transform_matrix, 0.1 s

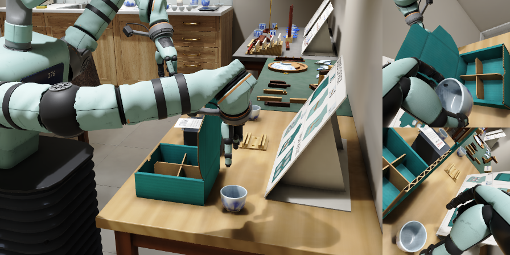R 648 -105 143, 0 0 -100, 0 100 0, 49, tips 13 -3 105, 13 82 105, 5 37 62. L 437 96 230, 1 0 -100, -71 71 0, 34, tips 12 -7 104, 13 -71 105, 5 -38 53. Base. Camera 789 -897 521, -26 89 -37, 96 28 -1
right matrix: -1.000 0.004 0.001 0.648 0.004 1.000 -0.001 -0.105 -0.001 -0.001 -1.000 0.143; gripper: 0.049; thumb: 0.013 -0.003 0.105; index: 0.013 0.082 0.105; middle: 0.005 0.037 0.062
left matrix: -0.705 -0.709 0.006 0.437 -0.709 0.705 0.000 0.096 -0.004 -0.004 -1.000 0.230; gripper: 0.034; thumb: 0.012 -0.007 0.104; index: 0.013 -0.071 0.105; middle: 0.005 -0.038 0.053
base: 0.000 0.000 0.000

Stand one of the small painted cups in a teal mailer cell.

right matrix: -1.000 0.005 -0.002 0.652 0.005 1.000 0.000 -0.104 0.002 0.000 -1.000 0.140
left matrix: -0.705 -0.709 0.002 0.442 -0.709 0.705 0.000 0.096 -0.002 -0.001 -1.000 0.228; gripper: 0.019; thumb: 0.013 -0.024 0.102; index: 0.014 -0.054 0.104
base: -0.004 -0.003 0.015
